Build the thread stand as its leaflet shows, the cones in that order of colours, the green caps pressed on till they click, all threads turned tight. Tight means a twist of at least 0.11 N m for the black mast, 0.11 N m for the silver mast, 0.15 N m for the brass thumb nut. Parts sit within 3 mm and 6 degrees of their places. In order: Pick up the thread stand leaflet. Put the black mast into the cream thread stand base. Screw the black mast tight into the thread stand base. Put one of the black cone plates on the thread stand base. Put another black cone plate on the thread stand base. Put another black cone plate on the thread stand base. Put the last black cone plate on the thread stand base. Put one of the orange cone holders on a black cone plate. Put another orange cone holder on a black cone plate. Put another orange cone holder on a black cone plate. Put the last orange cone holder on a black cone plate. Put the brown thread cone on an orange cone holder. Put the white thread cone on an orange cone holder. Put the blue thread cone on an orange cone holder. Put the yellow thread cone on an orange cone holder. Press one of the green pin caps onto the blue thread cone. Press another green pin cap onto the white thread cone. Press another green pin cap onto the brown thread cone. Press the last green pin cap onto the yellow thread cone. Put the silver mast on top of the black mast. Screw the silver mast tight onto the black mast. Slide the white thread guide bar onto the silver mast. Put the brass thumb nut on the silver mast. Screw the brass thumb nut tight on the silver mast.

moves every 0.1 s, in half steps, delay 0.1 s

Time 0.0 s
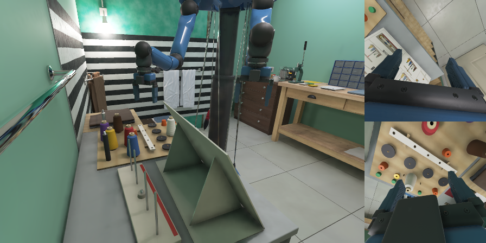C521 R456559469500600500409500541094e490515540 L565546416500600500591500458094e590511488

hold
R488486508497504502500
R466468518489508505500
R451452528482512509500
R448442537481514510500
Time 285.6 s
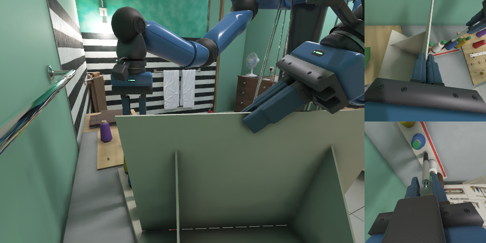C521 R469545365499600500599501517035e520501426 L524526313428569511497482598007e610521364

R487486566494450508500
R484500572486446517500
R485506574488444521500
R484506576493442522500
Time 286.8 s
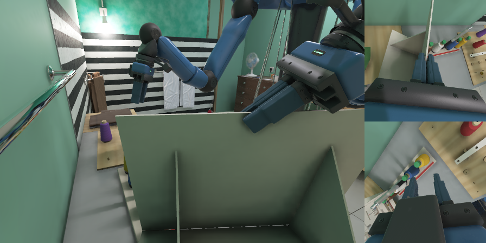C521 R460546413478596484509518598036e528532460 L524525313428569511497482598007e610521364

R493546561522442497500
R494550556521442493500
R494552556520442490500
R496550558519442489500
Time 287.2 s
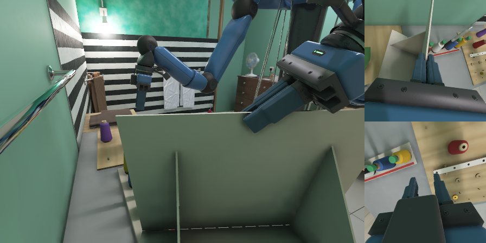C521 R458556426484598491465503593036e529535466 L524525313428569511497482598007e610521364

R496550558515442487500
R496550558511442486500
R496550558507440491500
R494552556505438494500
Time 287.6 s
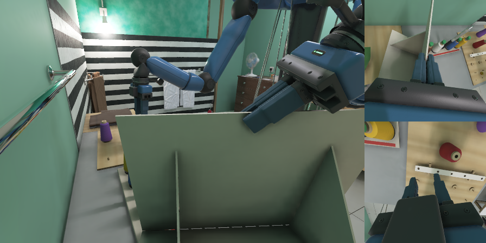C521 R456568439497600499427499569036e528535470 L524525313428569511497482598007e610521364

R493554558504438498500
R491554559502438501500
R490552558500436500500
R491552557500436500500
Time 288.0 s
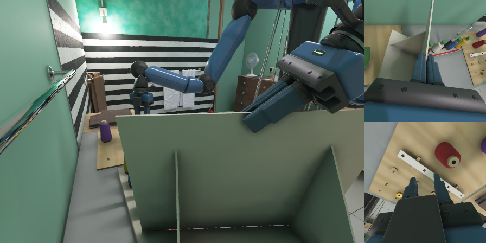C521 R455580452499600500404499527036e530537475 L524526313428569511497482598007e610521364

R491550554502440501500
R493546551502446501500
R495538542500456500500
R496530535500464500500
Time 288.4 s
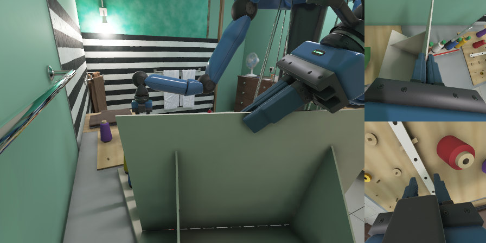C521 R453591464500600500402500481036e531538480 L524525313428569511497482598007e610521364

R496520525500474503500
R498512516500482503500
R499506507500490500500
hold
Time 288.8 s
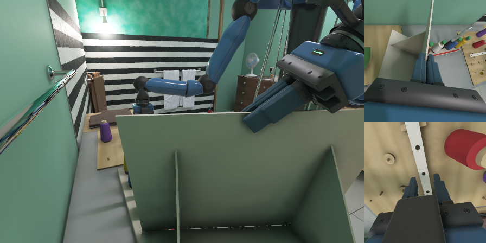C521 R452597470499600500408499460036e531538482 L524525313428569511497482598007e610521364

hold
hold
hold
R504524501500502500500
R507548501
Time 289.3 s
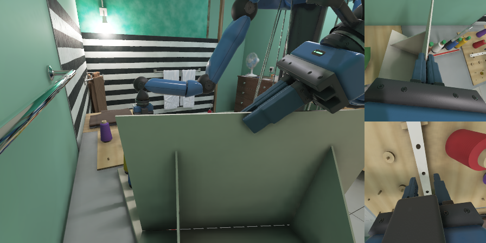C521 R452597470499600500409500459036e531538482 L524526313428569511497482598007e610521364

R504550501500502500500
R502540501
R502524501
hold
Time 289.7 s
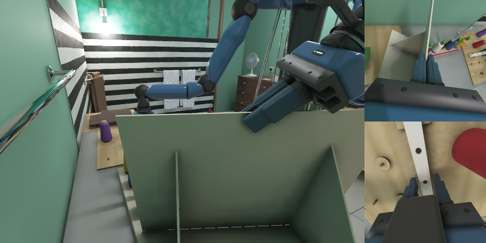C521 R452607470500600500408500460036e531538482 L524525313428569511497482598007e610521364

hold
R500498500
R500498500500500500464
hold
hold
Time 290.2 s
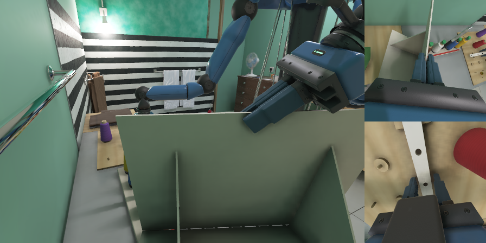C521 R452608470500600500408500460036e531538482 L524525313428569511497482598007e610521364

hold
hold
hold
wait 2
R502476501
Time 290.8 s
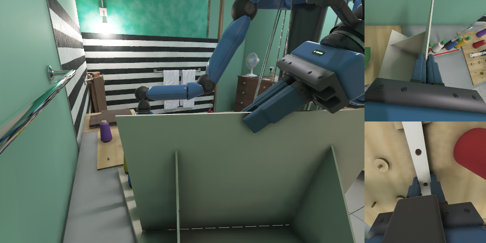C521 R452608470500600500408500460024e531538482 L524525313428569511497482598007e610521364

R502454497
R511444473
R523442445
R530442429500498500500
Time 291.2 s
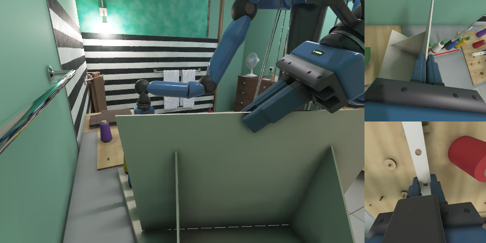C521 R454598466499600500408499460023e533539481 L524525313428569511497482598007e610521364

R532444423
R533446422
R533448422
R533446422498498499500
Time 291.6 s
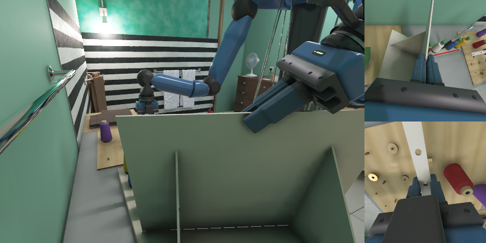C521 R461586448499600501409499460023e536540476 L524526313428569511497482598007e610521364

R532444421
R530446419499498502500
R529446418498498503500
R524444417494498508500
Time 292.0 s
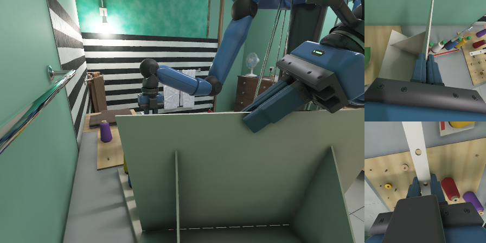C521 R468574430498600500409498458023e536539470 L524525313428569511497482598007e610521364

R517444417491498511500
R513444416489498511500
R508444415490498510500
R503444416492500507500
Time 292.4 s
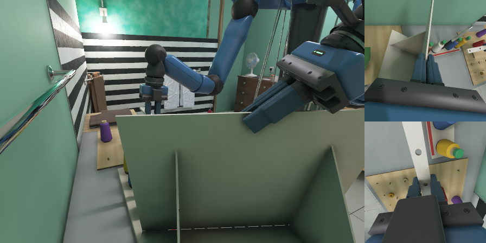C521 R472562411490599493410488457023e536536462 L524525313428569511497482598007e610521364

R498444415492500504500
R494444414494498501500
R491444414
R490444416498498499500
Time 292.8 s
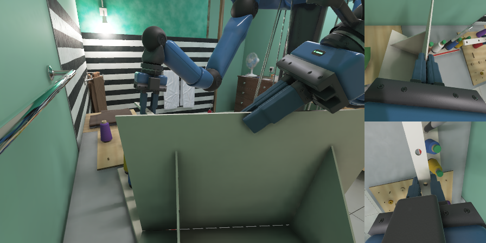C521 R471549392488599489411485457023e530529450 L524525313428569511497482598007e610521364

R490446419501498496500
R492446420505498494500
R493448418509498492500
R494460424510498490500
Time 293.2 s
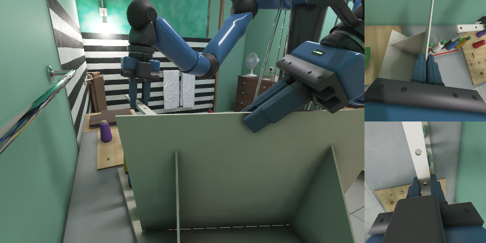C521 R469538373492599493411490456023e523514435 L524525313428569511497482598007e610521364

R493470431509498492500
R493490444508500493500
R495514455504500495500
R495526473501500498500
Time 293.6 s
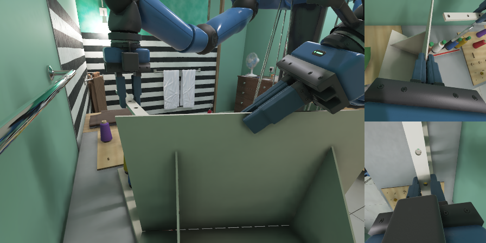C521 R468534358499600500411499455023e517491422 L524526313428569511497482598007e610521364

R497524490
R498516499
hold
hold
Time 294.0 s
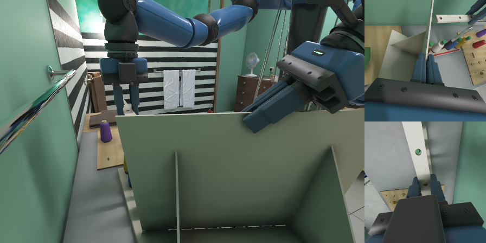C521 R467538356499600501411500455023e517484419 L524526313428569511497482598007e610521364

hold
hold
R507500523
R511502544
R509504543
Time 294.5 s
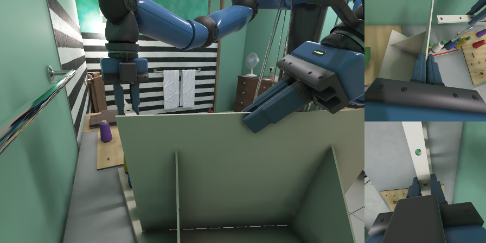C521 R468538358499600500411499455023e517488420 L524526313428569511497482598007e610521364

R507502531
R505500519
R503502510
R502508504
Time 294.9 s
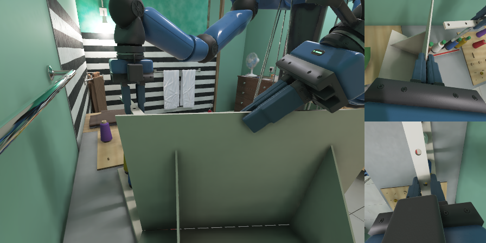C521 R469539365499600500411499455023e519498425 L524525313428569511497482598007e610521364

R502516501
R502518501
R502516501
R500516500
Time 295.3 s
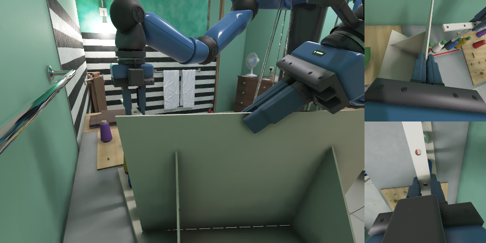C521 R469542365499600501411500455023e519500426 L524526313428569511497482598007e610521364

R500514500
R502510501
R502508501
hold
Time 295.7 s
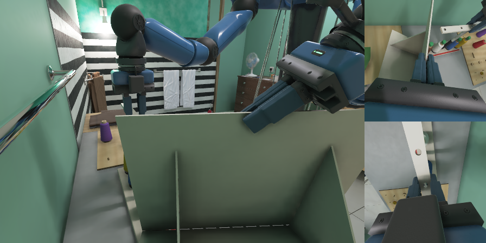C521 R469546365499600501411500455023e519501426 L524526313428569511497482598007e610521364

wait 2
R500498503500500500512
hold
R500498500
hold
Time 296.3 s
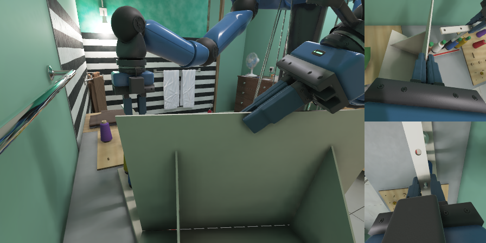C521 R469547365499600501411500455023e519501426 L524526313428569511497482598007e610521364

hold
hold
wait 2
R501464506493500505504
R503436515487502510500
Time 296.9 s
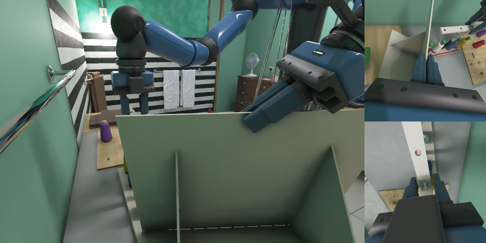C521 R469546365499600501411500455035e519501426 L524526313428569511497482598007e610521364

R510458539483514512500
R516492564480528512500
R521512580480538510500
R524524590481546508500
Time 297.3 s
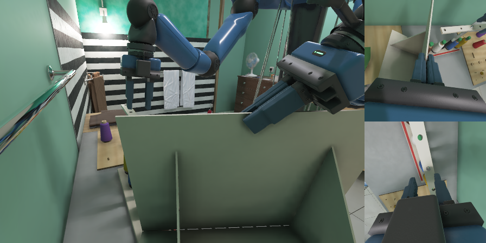C521 R471538372489599488407486465040e524514434 L524526313428569511497482598007e610521364

R524532595481548505500
R526534597483550502500
R526534597487550497500
R526536597491550493500
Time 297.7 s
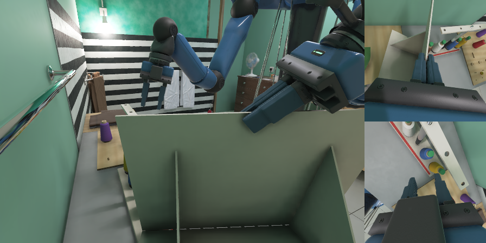C521 R476544393479596480402479503039e535532452 L524525313428569511497482598007e610521364

R526542597493550489500
R526548594496550489500
R525554591498550486500
R526560587501548483500
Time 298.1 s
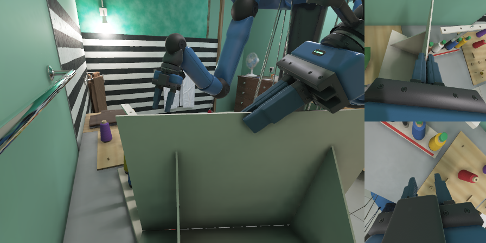C521 R482553414478596482410487541039e545541467 L524525313428569511497482598007e610521364

R527564585504548482500
R526566584506548482500
R525566581508548481500
R527566582509548479500
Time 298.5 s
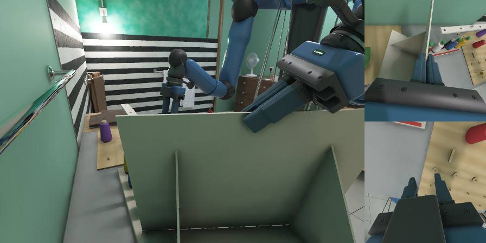C521 R487567433485599491430496571039e555545478 L524525313428569511497482598007e610521364

R527566582509548482500
R527564579506548487500
R524562577505546491500
R520560572502544497500
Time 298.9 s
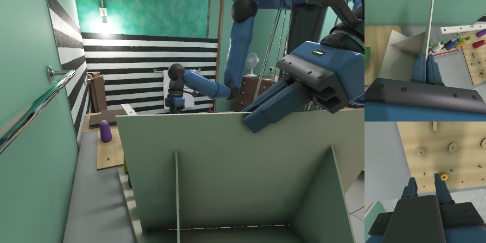C521 R493582451498600499461500592039e564547485 L524526313428569511497482598007e610521364

R519552563500538500500
R515542552500532500500
R510532539502524501500
R507522526502516501500
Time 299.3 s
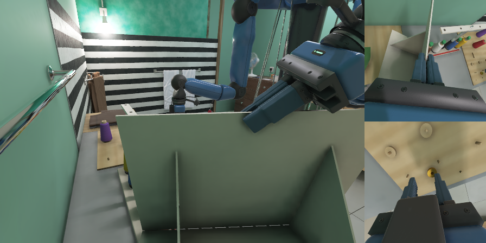C521 R497594465500600500491500600039e573547489 L524525313428569511497482598007e610521364

R505512517500510500500
R502504507
R502500501
hold
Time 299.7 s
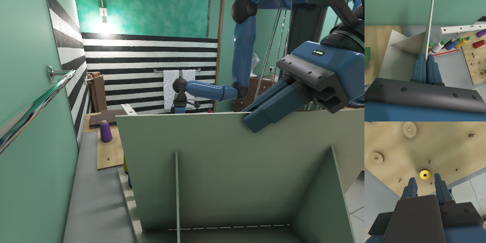C521 R498598469499600500499500600039e575547489 L524525313428569511497482598007e610521364

hold
R503524500
R506548499
R506552499
R503542500
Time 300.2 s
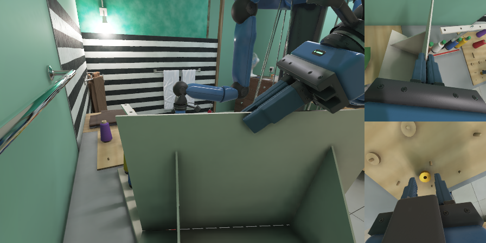C521 R499603469500600500499500600039e576547489 L524525313428569511497482598007e610521364

R502524501
hold
hold
hold
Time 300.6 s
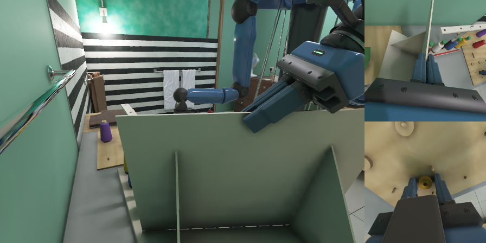C521 R499609469500600500499500600039e576547489 L524525313428569511497482598007e610521364

R500500500500500500460
hold
hold
hold
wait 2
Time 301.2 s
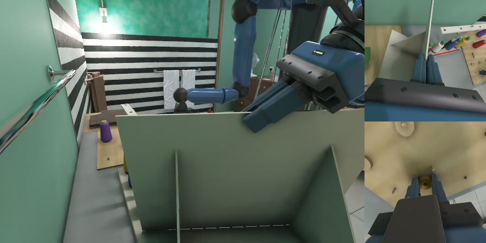C521 R499609469500600500499500600026e576547489 L524525313428569511497482598007e610521364

hold
hold
R502474501
R501450496
R493442469500496500500
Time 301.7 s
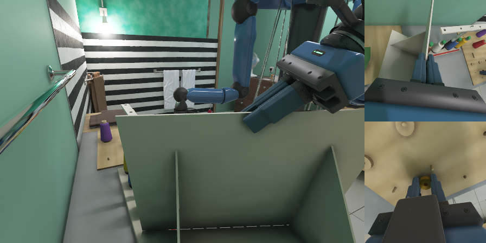C521 R499607469499600500499500600025e577547490 L524526313428569511497482598007e610521364

R483440441500492500500
R475440425500492500500
R475440419500492500500
R476442417498490499500
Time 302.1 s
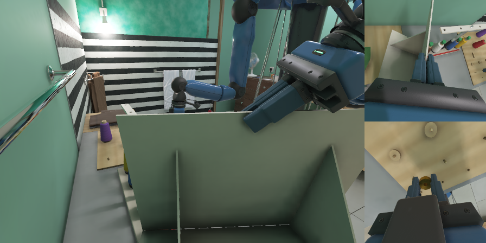C521 R496594458499600501494499600025e569547488 L524525313428569511497482598007e610521364

R476442417498490499500
R474440416498490503500
R474440416494490508500
R474440416493490509500
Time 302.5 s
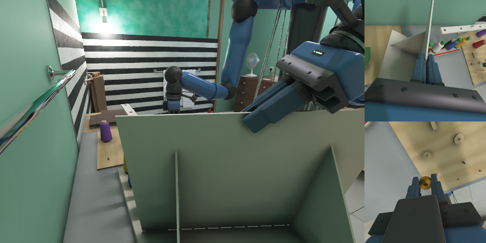C521 R490581439498600500487500599025e556546479 L524526313428569511497482598007e610521364

R473440415491490511500
R473442415490490510500
R473442418490490510500
R474440416490490510500
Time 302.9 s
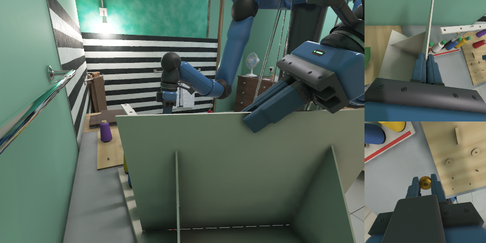C521 R484568420491599494479504598025e546542469 L524525313428569511497482598007e610521364

R474440416491490508500
R474440416495490506500
R474440416496492505500
R476440417498492503500
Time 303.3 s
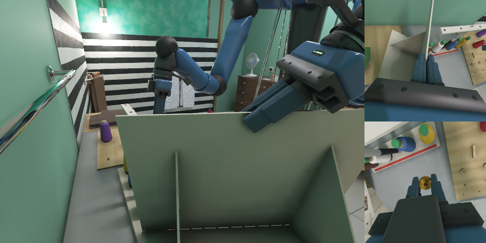C521 R478555400485598487471508595025e537535457 L524525313428569511497482598007e610521364

R477442419499490502500
R477442419502490497500
R477444419505490494500
R478452421509490492500
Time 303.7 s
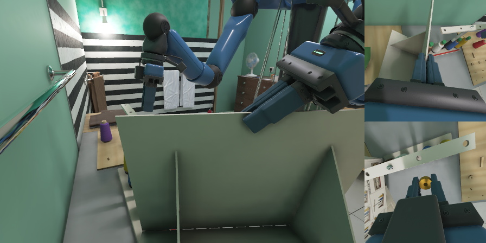C521 R473542382486598487465508593025e528522442 L524525313428569511497482598007e610521364

R481466427512492491500
R485486445513494490500
R492504465511496489500
R497512485509498492500
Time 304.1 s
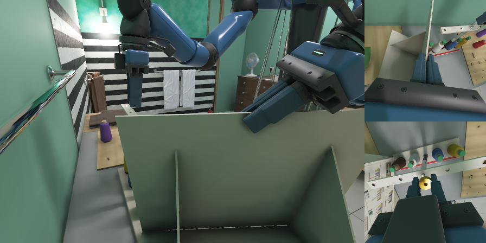C521 R468535366495600495459502591025e520502427 L524526313428569511497482598007e610521364

R501512498507500495500
hold
hold
hold
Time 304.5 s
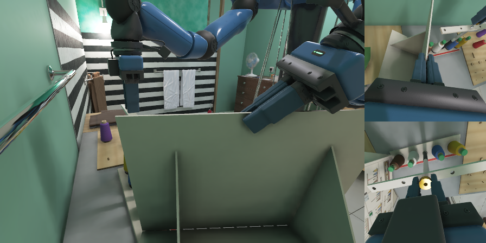C521 R468537363499600501458499591025e518495424 L524526313428569511497482598007e610521364

hold
hold
R503504505
R508508509
R507512508
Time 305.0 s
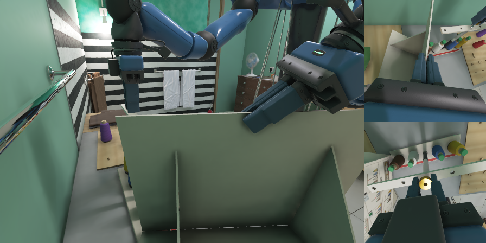C521 R468537364499600500458499591025e518496424 L524526313428569511497482598007e610521364

R505516504
R502516501
R500516500
hold
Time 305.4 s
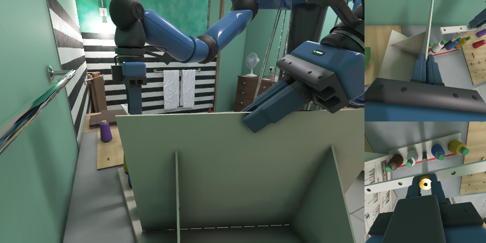C521 R469541365499600500459499591025e519499425 L524525313428569511497482598007e610521364

R500502503
hold
hold
R500502500500546500500
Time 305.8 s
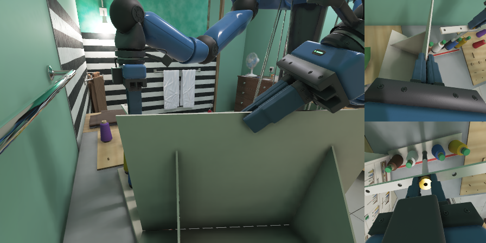C521 R469542365499600500458500591025e519499425 L524525313428569511497482598007e610521364

R500502500500592500500
R502502501500606500500
R502502501499606502500
R500502500499606502500
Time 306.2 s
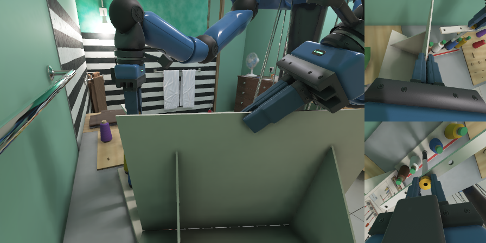C521 R469542365499600501512499599025e519499425 L524525313428569511497482598007e610521364

R500502500499606502500
R500502500499608502500
R500502500499608502500
R498502499499608502500
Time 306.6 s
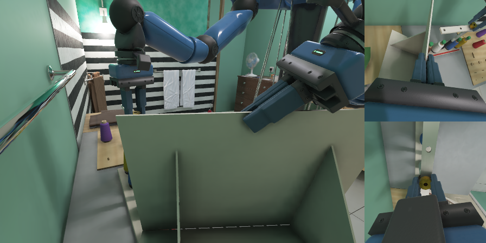C521 R469542365500600501581500559025e519499425 L524525313428569511497482598007e610521364

R498502499499608502500
R498502499498608503500
R498502499498600503500
R498502499499560502500
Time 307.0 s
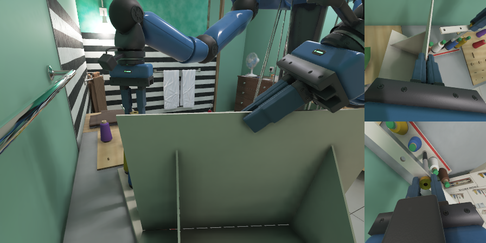C521 R469542365500600501598500480025e519499425 L524525313428569511497482598007e610521364

R497502498499522502500
hold
hold
R497502498500500503511
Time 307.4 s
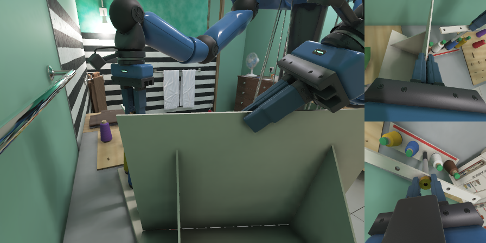C521 R469542365500600500589500454025e519499425 L524525313428568511497482598007e610521364

hold
R498502499499500502500
hold
hold
